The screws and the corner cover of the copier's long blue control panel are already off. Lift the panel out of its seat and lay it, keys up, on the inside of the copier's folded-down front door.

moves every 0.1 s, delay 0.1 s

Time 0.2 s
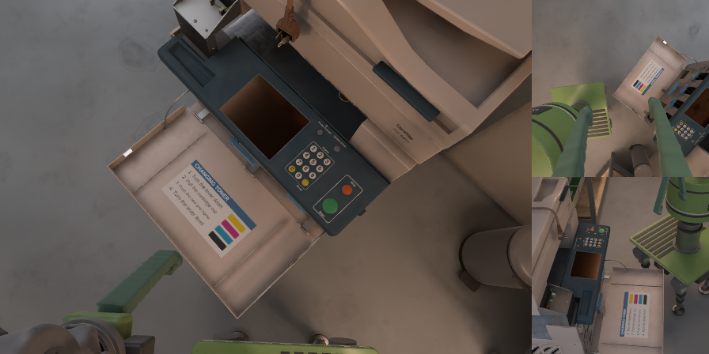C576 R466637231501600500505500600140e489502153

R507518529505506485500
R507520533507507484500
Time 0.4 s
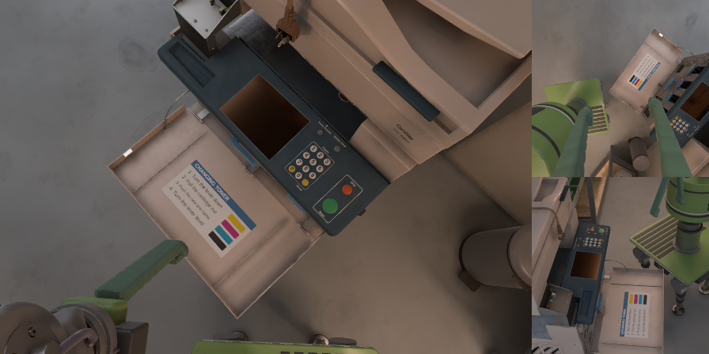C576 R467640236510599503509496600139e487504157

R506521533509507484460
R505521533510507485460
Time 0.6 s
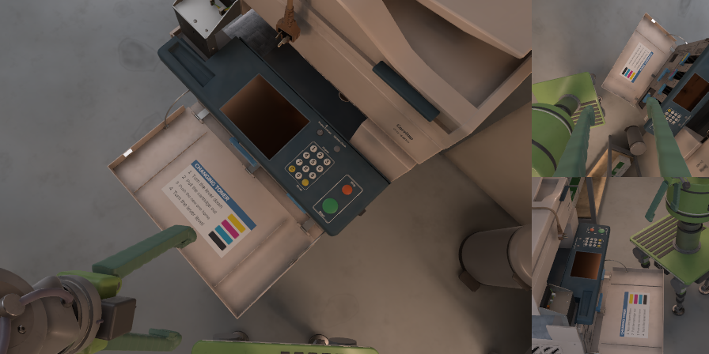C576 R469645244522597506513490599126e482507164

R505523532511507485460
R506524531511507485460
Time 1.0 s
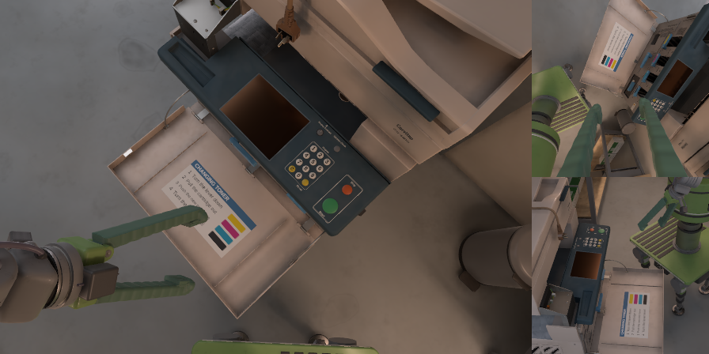C576 R471653256543589515520475595095e470517178

R507523529514506488500
R507523529515505488500
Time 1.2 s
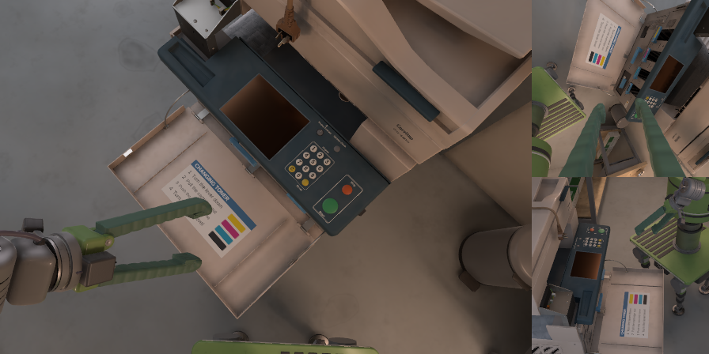C576 R472658263552583520521465591077e464524185

R507523529515504488500
R508522528516504489500
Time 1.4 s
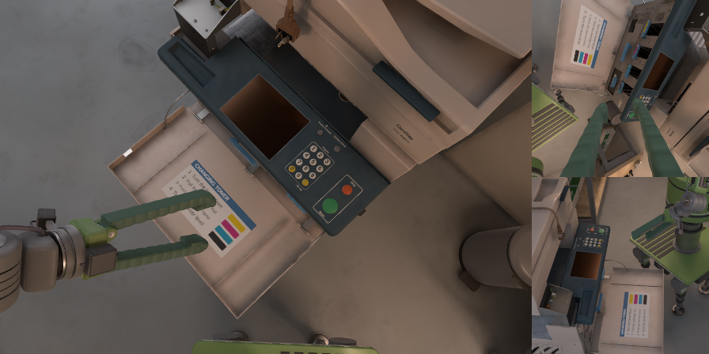C576 R474665271562573527521451585064e458532190

R508522527516503490500
R508521526517502490500
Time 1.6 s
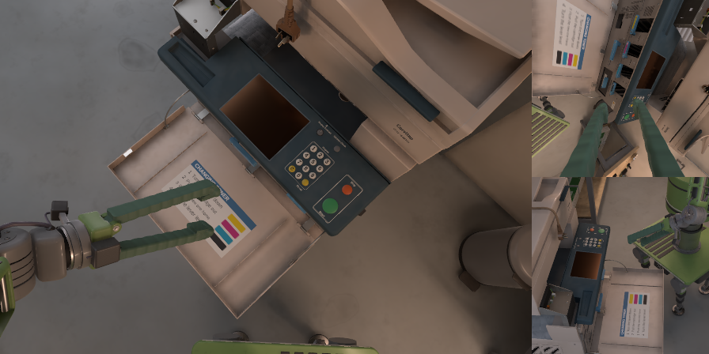C576 R476669275568567531520443579064e453541196

R508520526517501490500
R508520525518500491500
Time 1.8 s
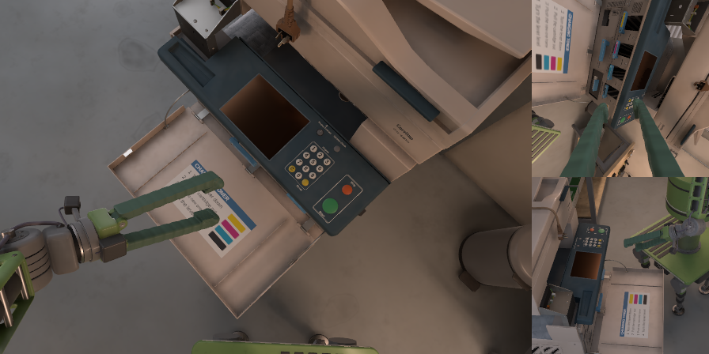C576 R478674283574555538516430569064e449550200

R508519524518499492500
R507518523518499493500
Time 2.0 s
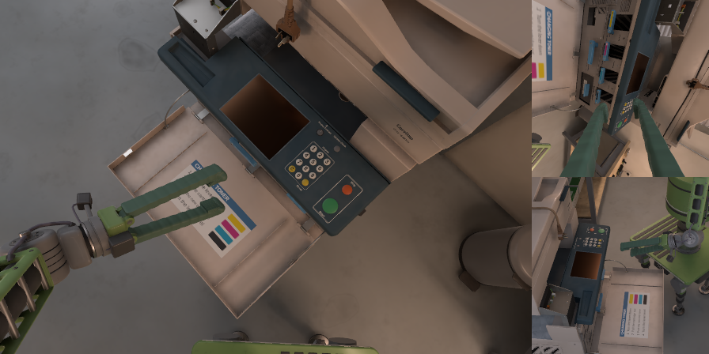C576 R480679288578544544511420559064e446560205

R507517522518498494500
R507516521518497494500
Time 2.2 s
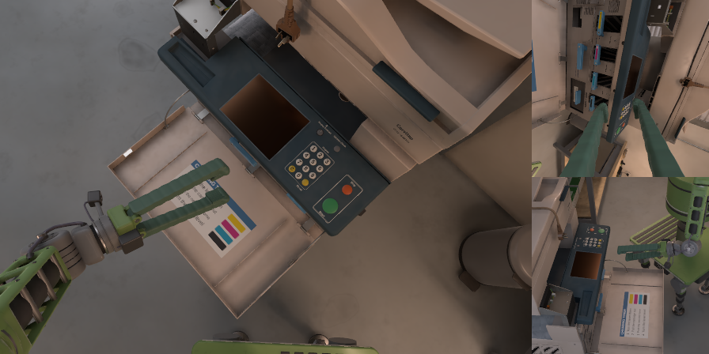C576 R481683293580534550507413548064e444571208

R507515519519496495500
R506515517519496495500
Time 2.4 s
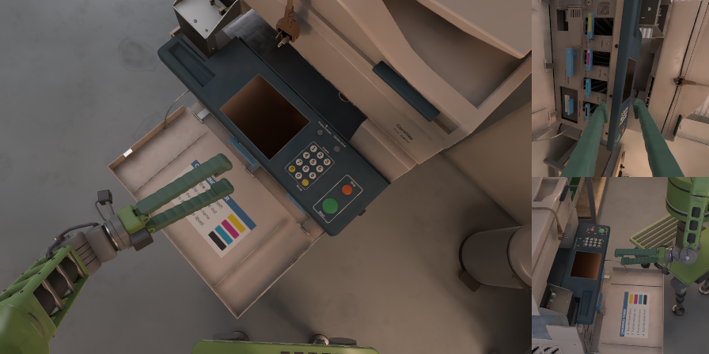C576 R482685297580526554503408539064e443581210

R506514515518495496500
R506513514518494496500
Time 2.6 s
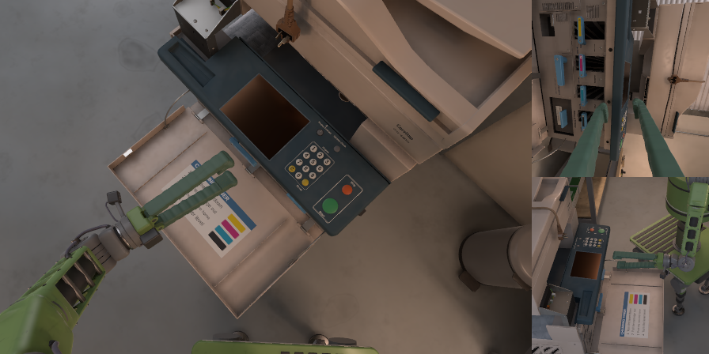C576 R483689302579512560498403522064e442592212

R507511512518494496500
R506511509518494497500
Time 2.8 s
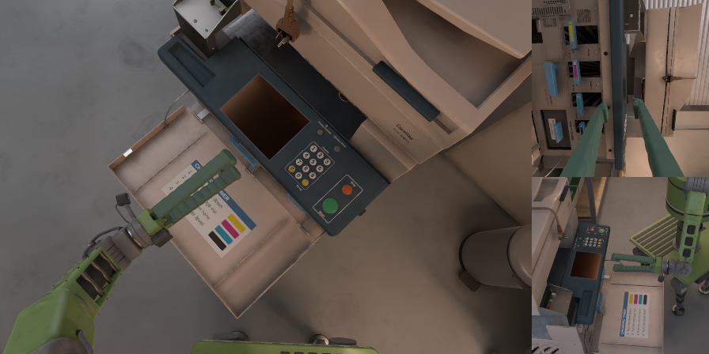C576 R484691304578504563496401512064e444603214

R504508505513495498500
R502503501506497499500
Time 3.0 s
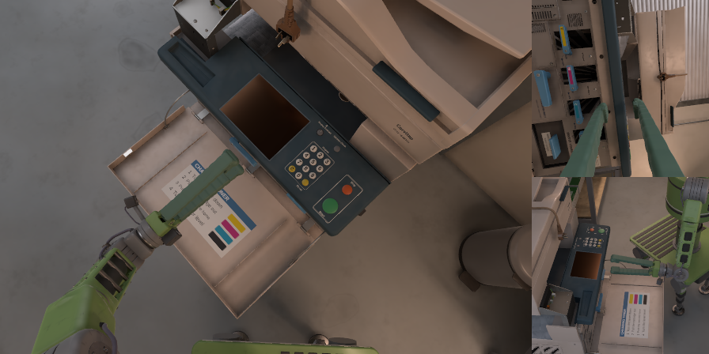C576 R486695306575492566493400496064e445613214

hold
R500500500
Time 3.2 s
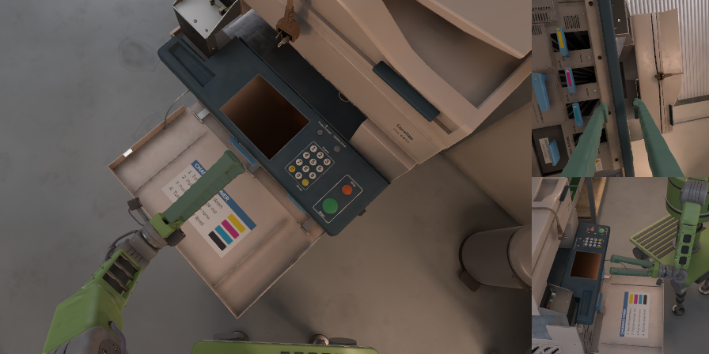C576 R486695306574489567492401492064e446617214

hold
R506500505
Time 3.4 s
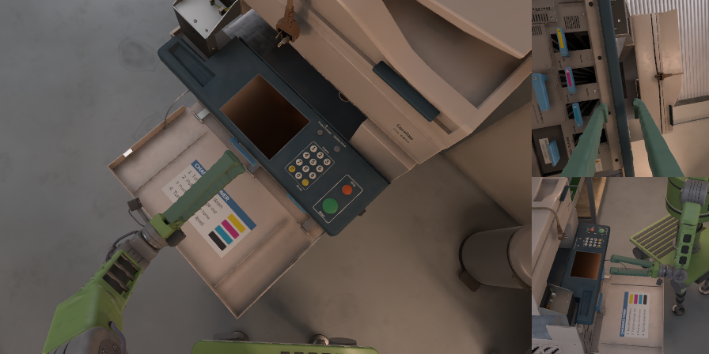C576 R486695306573489567492401493064e446617214

R513500513
R518500518
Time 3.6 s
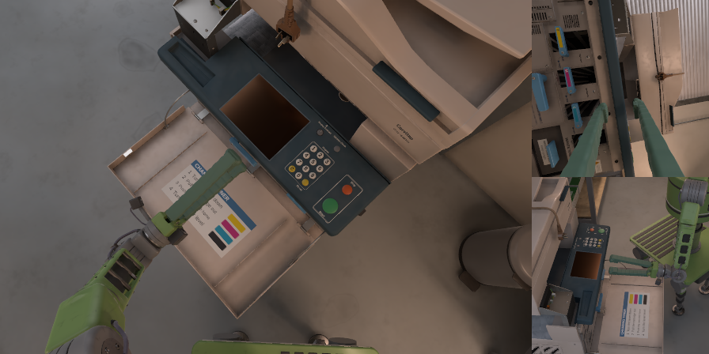C576 R488695308573489567492401493064e447617215

R519500519
R517499517
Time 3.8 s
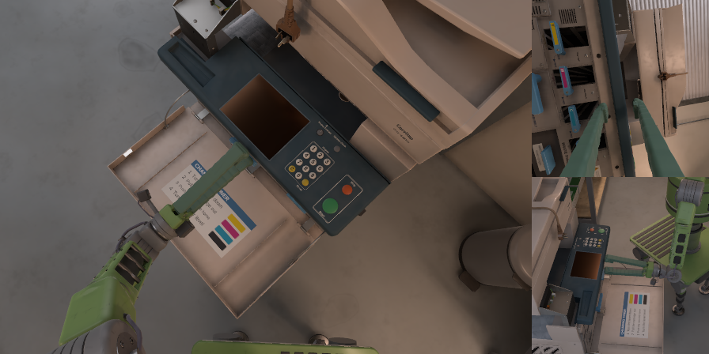C576 R492695312574489567492401493064e451618216

R515499514500499500460
R511500511500499500460
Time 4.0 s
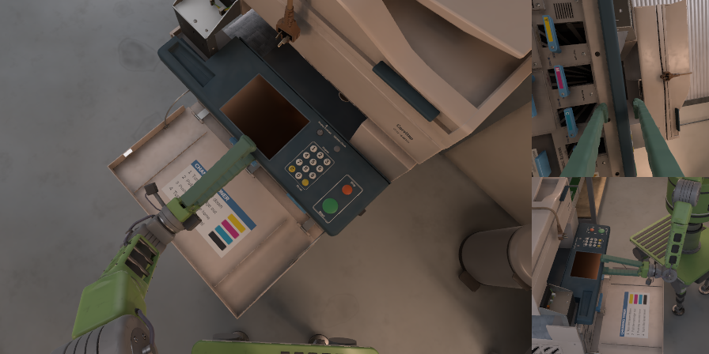C576 R496694316574489567492401493064e454619218

R509500508500500500460
R505500506
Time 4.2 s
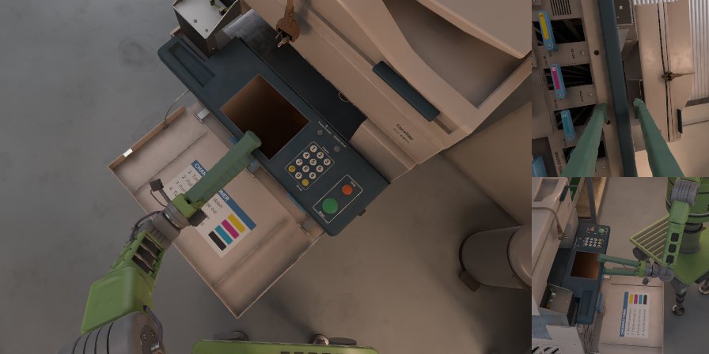C576 R498694318573489567492401493064e456619219

hold
R500500500500500500460
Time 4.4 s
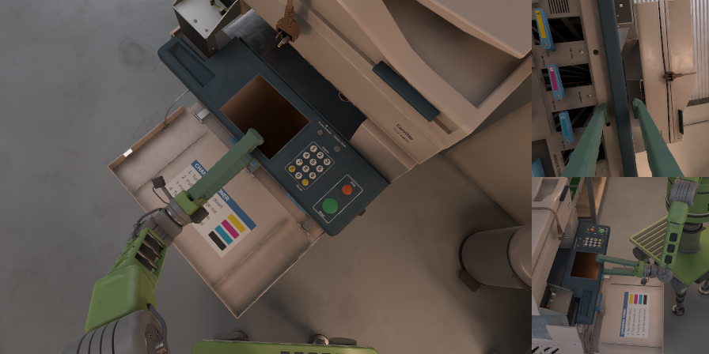C576 R499694319574489567492401492057e457620219

R500500499500500500460
R500500499500500500460
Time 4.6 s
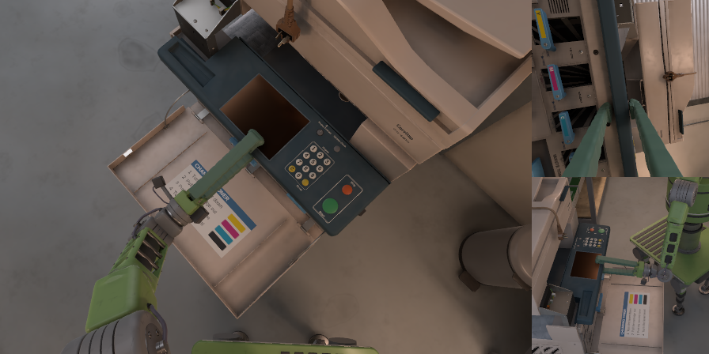C576 R499694319574489567492401492040e457620219

R501501500499500500463
hold
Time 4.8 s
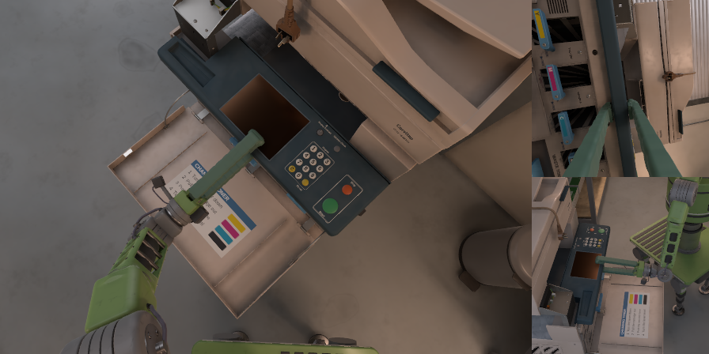C576 R499694319574489567492401492035e457620219

hold
R500499500500500499500
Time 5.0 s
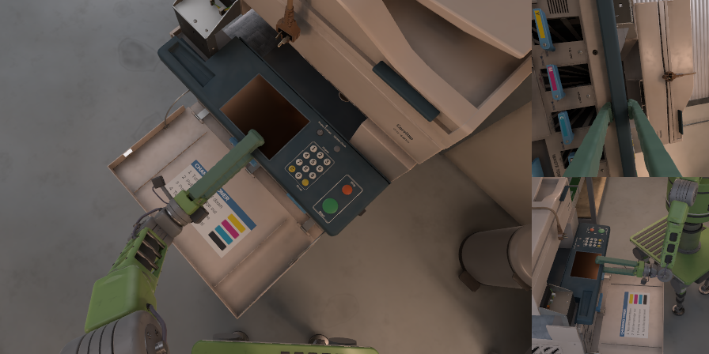C576 R499694319574489567492401492035e457620219

R500496500501500499500
R500492500
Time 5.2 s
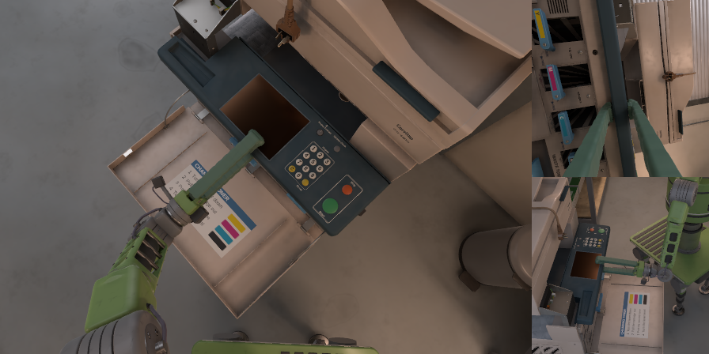C576 R499694319574489567492401492034e457620219

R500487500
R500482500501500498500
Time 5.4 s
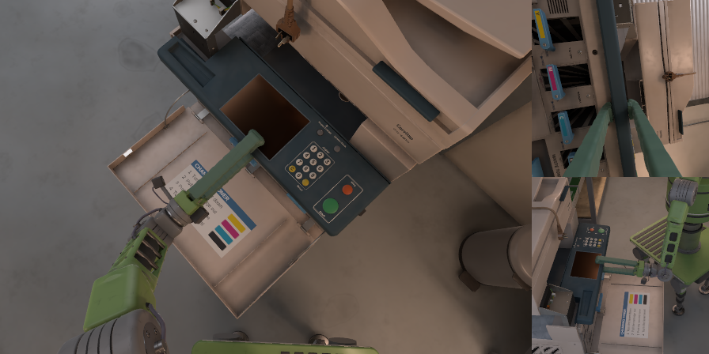C576 R499694319573489567492401493034e457619219

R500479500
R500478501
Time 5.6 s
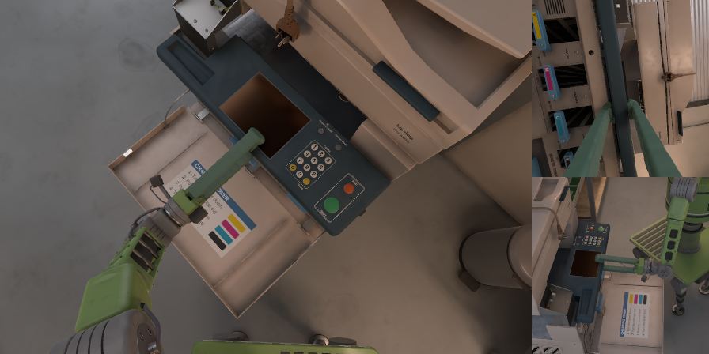C576 R499691319573492567494400494034e457614220

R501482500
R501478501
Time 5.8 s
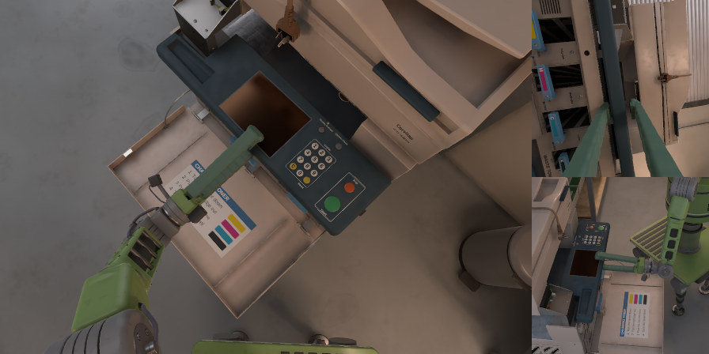C576 R499688319573490567492401494047e457612220

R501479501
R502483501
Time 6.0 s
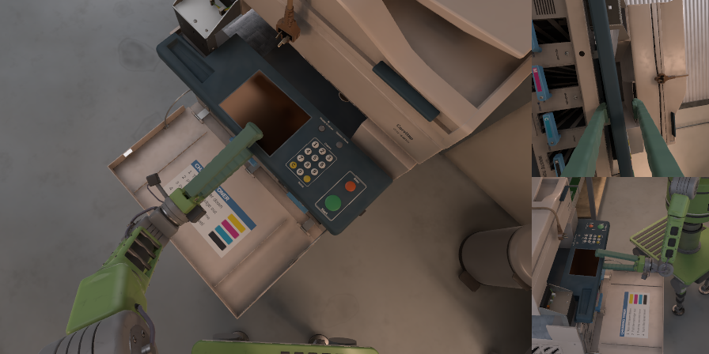C576 R499684319573489567491401494063e457609220

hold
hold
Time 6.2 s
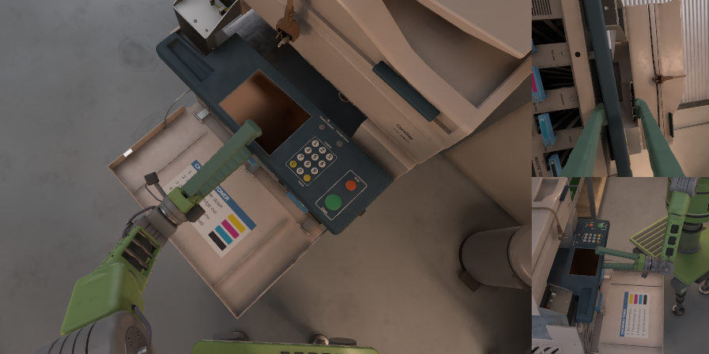C576 R498682319573489568491401494075e456606220

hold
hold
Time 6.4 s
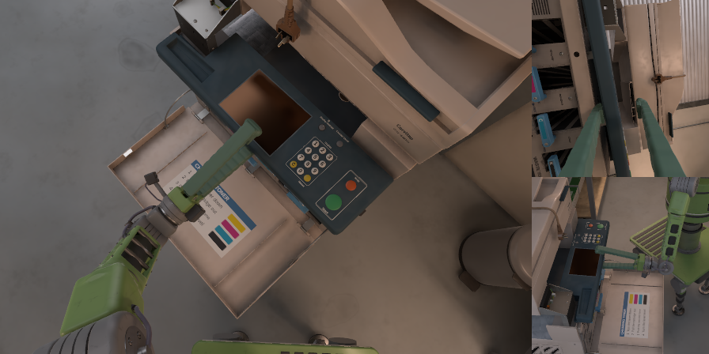C576 R499682319573489567491401493082e457606220

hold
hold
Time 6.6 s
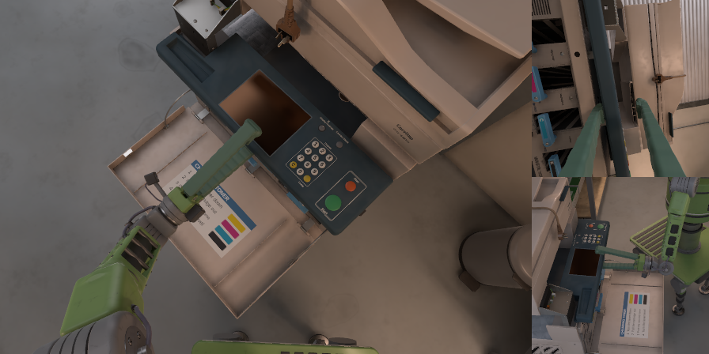C576 R498682319573489567491401494077e456606220

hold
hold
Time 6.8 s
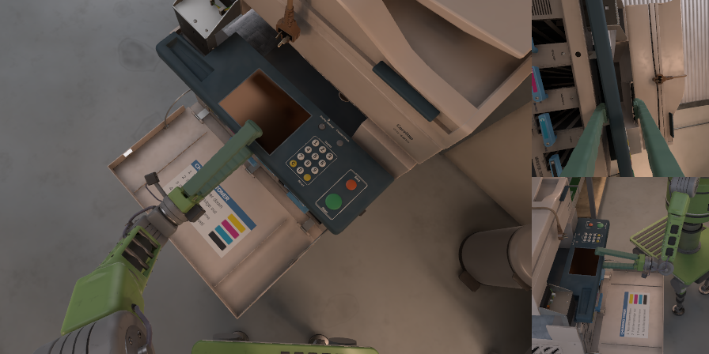C576 R498683319573490568491401494061e456606220

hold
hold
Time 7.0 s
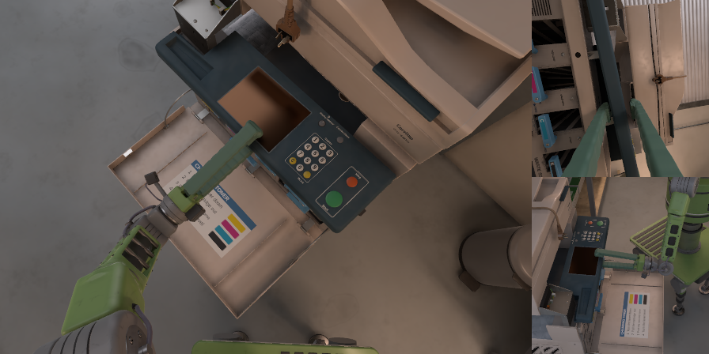C576 R498683319573489568491401494044e457607220

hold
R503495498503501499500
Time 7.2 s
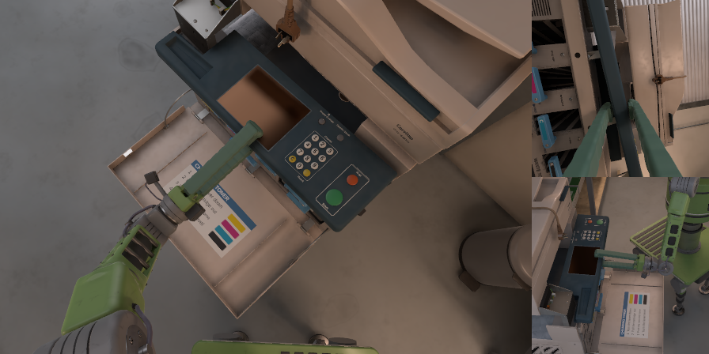C576 R498682319573490568491401494038e457606220

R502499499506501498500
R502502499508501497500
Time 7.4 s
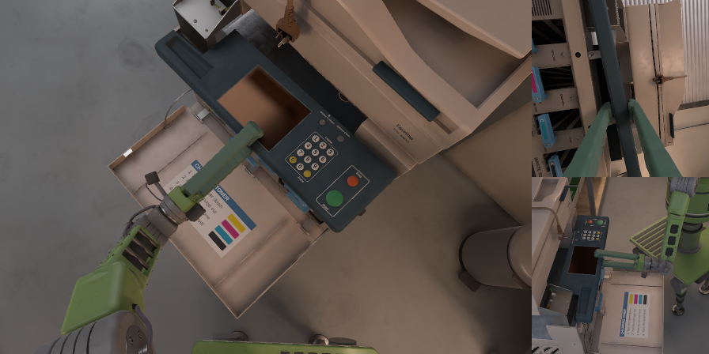C576 R499683319573490568492401494037e457606220

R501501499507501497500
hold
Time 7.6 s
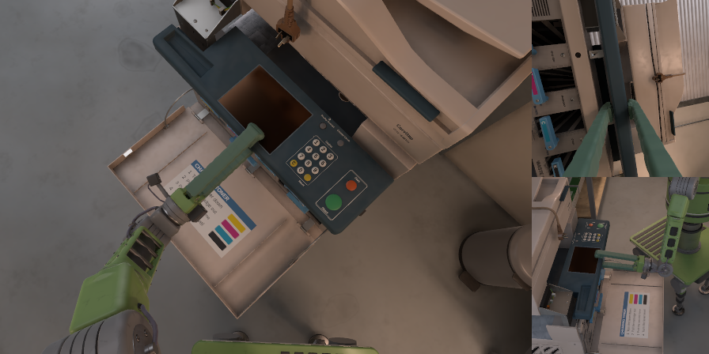C576 R499684319573487567492401489036e457610220

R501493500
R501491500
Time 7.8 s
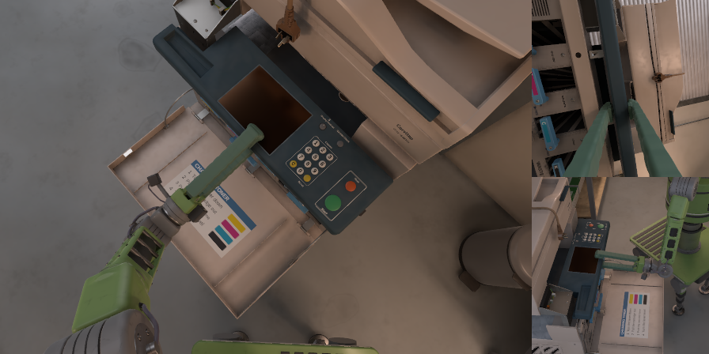C576 R499684319573486567491401489036e457611220

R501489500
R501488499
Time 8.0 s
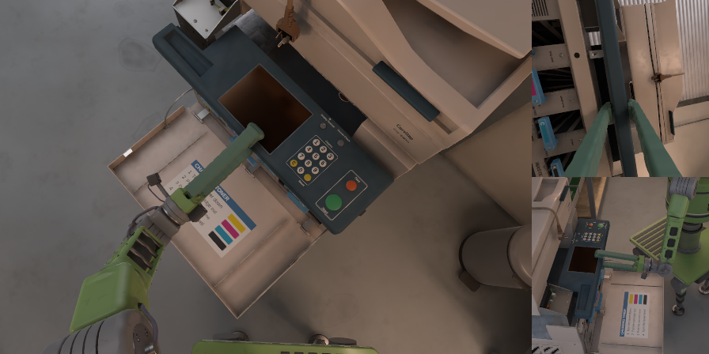C576 R499683319573487567492401489036e457610220

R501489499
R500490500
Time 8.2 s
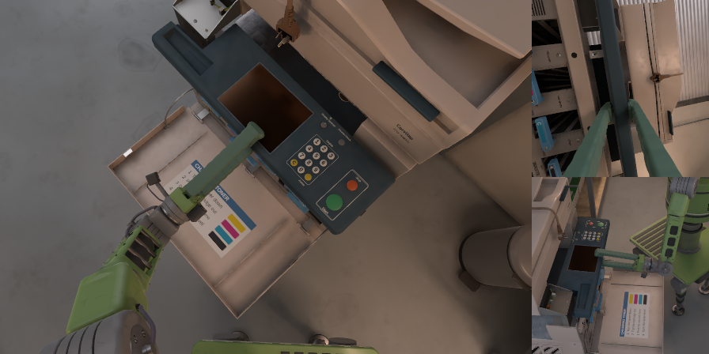C576 R499682319573487567492401489036e457608220

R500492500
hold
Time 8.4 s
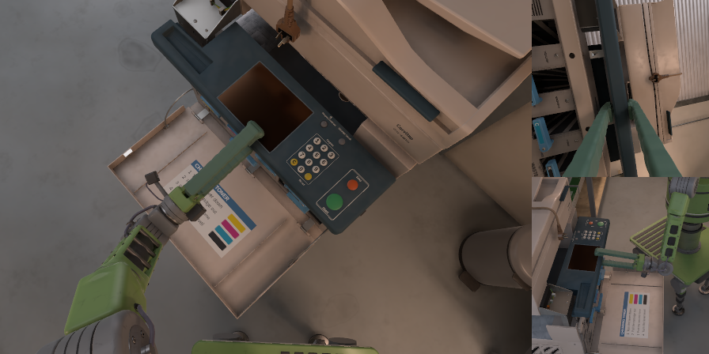C576 R499680319573486567491401489036e457607220

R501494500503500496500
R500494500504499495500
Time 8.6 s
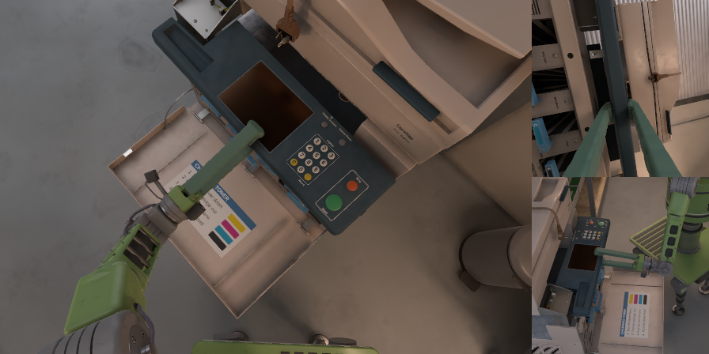C576 R499680319574486566492401489036e457608220

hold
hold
